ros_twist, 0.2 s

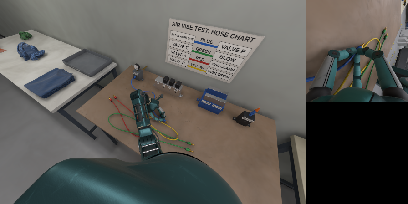R 437 165 23, -6 -74 -67, -85 -32 43, 4, tips 0 -11 151, 7 4 150, -11 6 152. Base. Camera 95 38 680, 52 30 -80, 51 -86 0

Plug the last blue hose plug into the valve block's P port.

twist: {linear: {x: 0.021, y: 0.026, z: 0.060}, angular: {x: -0.38, y: -0.32, z: 0.59}}
gripper: {position: 0.000}
thumb: {thumb_x: 0.000, thumb_y: 0.000, thumb_z: 0.000}
index: {index_x: 0.004, index_y: 0.006, index_z: 0.004}
middle: {middle_x: 0.000, middle_y: 0.000, middle_z: 0.000}
cmd_vel: {linear: {x: 0.000, y: 0.000}, angular: {z: 0.00}}
